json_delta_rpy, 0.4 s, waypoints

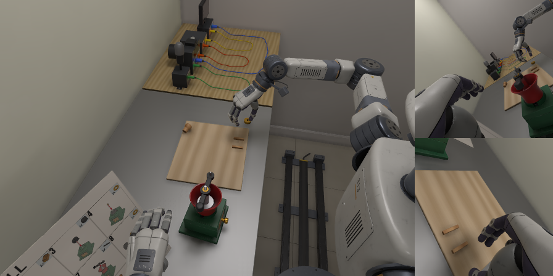R 437 -412 88, 0 0 -100, 83 55 0, 42, tips 15 18 124, 23 75 125, 7 76 125, -10 40 66, -22 39 60. L 538 150 203, 10 -57 -82, -15 80 -58, 96, tips 15 12 123, 21 -106 124, 4 -106 125, -13 -107 122, -28 -104 102. Base. Camera 375 408 835, 17 -67 -72, -97 -24 0

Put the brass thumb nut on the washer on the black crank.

{"right": {"position": {"x": -9.5, "y": -85.0, "z": -35.0}, "rotation": {"roll": 0.1, "pitch": -0.1, "yaw": -3.4}, "thumb": {"thumb_x": 0.1, "thumb_y": 0.0, "thumb_z": -0.2}, "index": {"index_x": -0.1, "index_y": -0.1, "index_z": 0.0}, "middle": {"middle_x": 0.0, "middle_y": 0.1, "middle_z": 0.0}, "ring": {"ring_x": 0.0, "ring_y": 0.0, "ring_z": -0.8}, "little": {"little_x": 0.3, "little_y": -0.7, "little_z": -0.8}}, "left": {"position": {"x": 0.2, "y": -0.1, "z": -0.1}}}
